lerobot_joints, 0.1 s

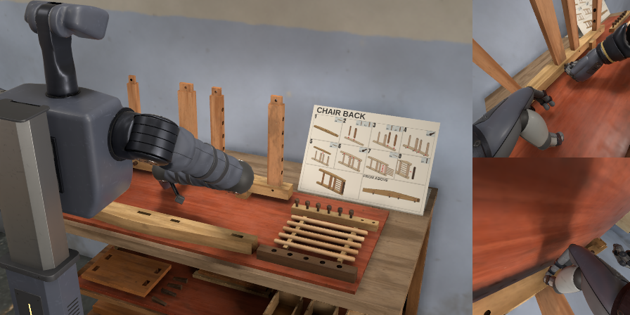R joints 52 20 -91 92 -4 -52 -38, 589 5 55, 97 -17 -20, 0 77 -64, 0, tips 16 40 124, 17 50 125, 6 45 63, -10 42 57, -22 41 52. L joints 76 63 -105 112 61 -29 41, 483 192 92, -11 -23 -97, -91 42 0, 55, tips 15 -12 125, 23 -81 126, 6 -82 126, -10 -41 66, -21 -39 60. Torso joints 686. Base. Camera -985 -917 1000, 82 38 -43, 41 -91 -1
{"right_j1.pos": 51.7, "right_j2.pos": 20.3, "right_j3.pos": -91.1, "right_j4.pos": 91.7, "right_j5.pos": -4.3, "right_j6.pos": -52.3, "right_j7.pos": -38.3, "right_grip.pos": 0, "right_thumb_x.pos": 16.0, "right_thumb_y.pos": 40.2, "right_thumb_z.pos": 124.5, "right_index_x.pos": 16.8, "right_index_y.pos": 50.1, "right_index_z.pos": 125.2, "right_middle_x.pos": 6.4, "right_middle_y.pos": 44.7, "right_middle_z.pos": 63.0, "right_ring_x.pos": -9.9, "right_ring_y.pos": 41.5, "right_ring_z.pos": 56.8, "right_little_x.pos": -21.8, "right_little_y.pos": 41.3, "right_little_z.pos": 51.6, "left_j1.pos": 76.4, "left_j2.pos": 62.9, "left_j3.pos": -105.3, "left_j4.pos": 111.5, "left_j5.pos": 61.4, "left_j6.pos": -28.6, "left_j7.pos": 41.2, "left_grip.pos": 57, "left_thumb_x.pos": 14.7, "left_thumb_y.pos": -11.9, "left_thumb_z.pos": 124.6, "left_index_x.pos": 23.4, "left_index_y.pos": -81.3, "left_index_z.pos": 125.7, "left_middle_x.pos": 6.0, "left_middle_y.pos": -81.6, "left_middle_z.pos": 125.5, "left_ring_x.pos": -10.0, "left_ring_y.pos": -40.5, "left_ring_z.pos": 66.0, "left_little_x.pos": -21.0, "left_little_y.pos": -38.5, "left_little_z.pos": 59.7, "t1.pos": 686.0, "forward.pos": 0.0, "left.pos": 0.0, "turn_left.pos": 0.0}

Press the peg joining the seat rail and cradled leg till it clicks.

{"right_j1.pos": 51.9, "right_j2.pos": 20.1, "right_j3.pos": -91.0, "right_j4.pos": 90.9, "right_j5.pos": -4.1, "right_j6.pos": -51.7, "right_j7.pos": -38.4, "right_grip.pos": 0, "right_thumb_x.pos": 16.5, "right_thumb_y.pos": 52.1, "right_thumb_z.pos": 120.5, "right_index_x.pos": 18.6, "right_index_y.pos": 39.2, "right_index_z.pos": 121.5, "right_middle_x.pos": 6.4, "right_middle_y.pos": 45.1, "right_middle_z.pos": 62.5, "right_ring_x.pos": -10.0, "right_ring_y.pos": 41.9, "right_ring_z.pos": 56.4, "right_little_x.pos": -21.4, "right_little_y.pos": 41.3, "right_little_z.pos": 51.5, "left_j1.pos": 76.4, "left_j2.pos": 62.7, "left_j3.pos": -105.4, "left_j4.pos": 111.1, "left_j5.pos": 61.8, "left_j6.pos": -28.5, "left_j7.pos": 40.9, "left_grip.pos": 57, "left_thumb_x.pos": 14.8, "left_thumb_y.pos": -12.0, "left_thumb_z.pos": 124.6, "left_index_x.pos": 23.4, "left_index_y.pos": -81.3, "left_index_z.pos": 125.7, "left_middle_x.pos": 6.0, "left_middle_y.pos": -81.5, "left_middle_z.pos": 125.5, "left_ring_x.pos": -10.0, "left_ring_y.pos": -40.5, "left_ring_z.pos": 66.2, "left_little_x.pos": -20.6, "left_little_y.pos": -38.5, "left_little_z.pos": 59.7, "t1.pos": 685.9, "forward.pos": -0.1, "left.pos": 0.0, "turn_left.pos": 0.0}
